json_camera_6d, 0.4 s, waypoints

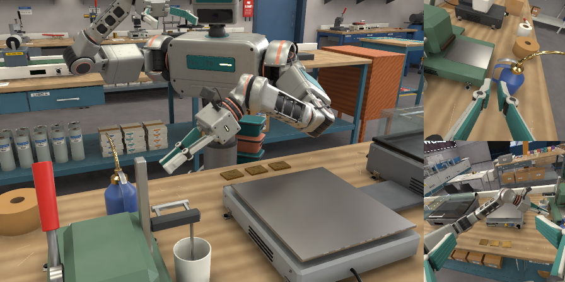R -108 -373 1134, 63 58 -52, -75 27 -60, 144. L -99 52 838, -75 65 -13, -43 -33 84, 15. Camera 506, 0 -93 -37
{"right": {"position": [-0.108, -0.373, 1.134], "rotation": [0.209, -0.773, -0.600, -0.750, 0.267, -0.605], "gripper": 0.144}, "left": {"position": [-0.099, 0.052, 0.838], "rotation": [-0.503, -0.683, -0.529, -0.433, -0.330, 0.839], "gripper": 0.015}}

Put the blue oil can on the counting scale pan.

{"right": {"position": [-0.108, -0.373, 1.134], "rotation": [0.209, -0.773, -0.600, -0.750, 0.267, -0.605], "gripper": 0.144}, "left": {"position": [-0.197, 0.144, 0.823], "rotation": [-0.497, -0.676, -0.544, -0.459, -0.327, 0.826], "gripper": 0.015}}
